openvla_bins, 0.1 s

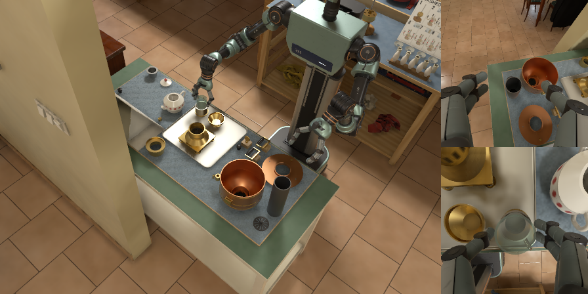R -99 -248 2151, -18 73 66, -76 -53 37, 64, tips 0 -41 145, 12 40 146, -12 40 146. L 311 13 1549, -60 74 29, -58 -66 48, 89, tips 0 54 146, 12 -52 147, -12 -52 147. Base. Camera 1664, 4 -61 -80

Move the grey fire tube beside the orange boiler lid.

129 122 123 128 128 128 131 128 128 128 128 128 128 128 128 128 128 134 137 128 128 128 180 128 128 128 128 128 128 128 128 128 128 128 128
